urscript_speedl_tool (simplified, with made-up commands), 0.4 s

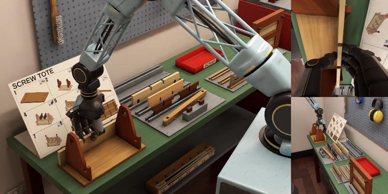R -207 986 1296, -4 100 4, -71 -6 71, 6, tips 0 -16 175, 30 13 178, 0 13 178, -30 13 178. Camera 1043, 0 54 84, 100 0 0

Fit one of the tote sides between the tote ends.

speedl(in_tool([0.000, 0.000, 0.012, 0.00, 0.00, 0.00]), a=5)
rq_move(255)
set_thumb([0.000, -0.055, 0.028])
set_index([0.000, 0.032, 0.015])
set_middle([0.000, 0.032, 0.015])
set_ring([0.000, 0.032, 0.015])
